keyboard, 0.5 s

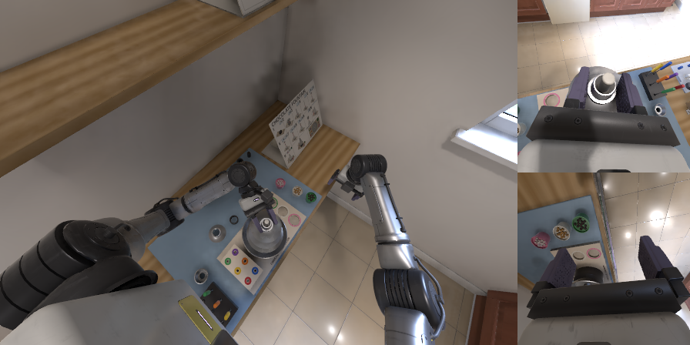R 335 632 266, 0 100 0, 77 0 -64, 94. L 24 552 111, 43 45 -78, -88 0 -48, 41. Base. Camera 1663, 0 88 47, 100 0 0

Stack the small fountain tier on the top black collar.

L> f44 x9
